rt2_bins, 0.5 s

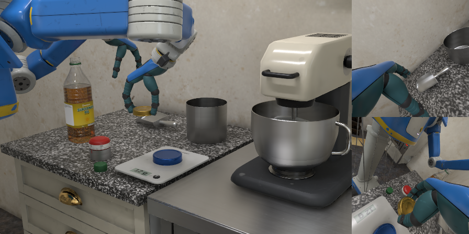R 397 -269 167, 0 1 -100, -23 97 1, 51, tips 16 12 125, 21 77 125, 4 79 125. L 614 3 207, 0 0 -100, -100 0 0, 96, tips 15 12 123, 21 -106 124, 4 -106 125. Camera -417 -1071 466, 74 62 -27, 64 -77 -2

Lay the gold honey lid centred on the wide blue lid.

0 156 98 69 128 127 132 158 128 128 128 128 129 128 128 128 128 128 128 128 128 128 128 0 128 128 128 128 128 128 128 128 128
